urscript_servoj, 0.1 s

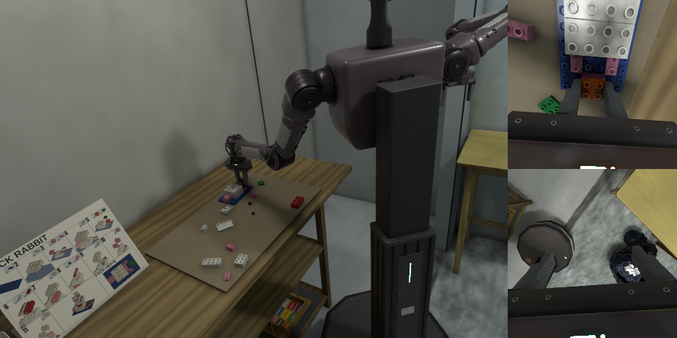R joints 0 113 -14 107 -70 18 108, 369 -491 299, 0 0 -100, 0 -100 0, 110. L joints 23 14 24 59 -23 -85 -45, 529 444 40, 0 1 -100, 65 76 1, 30. Torso joints 856. Base. Camera -956 487 864, 89 -6 -46, -15 -98 -15
servoj([0.0049, 1.9685, -0.2487, 1.8761, -1.2177, 0.3085, 1.8819]) # right
rq_move(0) # right
servoj([0.4074, 0.2406, 0.4255, 1.0258, -0.3959, -1.4798, -0.7940]) # left
rq_move(184) # left
set_torso([0.856])
set_base([0.000, 0.000, 0.0000])

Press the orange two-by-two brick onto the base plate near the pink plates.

servoj([-0.0106, 1.9680, -0.2320, 1.8732, -1.2204, 0.3087, 1.8850]) # right
servoj([0.4160, 0.2514, 0.4095, 0.9784, -0.3863, -1.4423, -0.7968]) # left
rq_move(209) # left
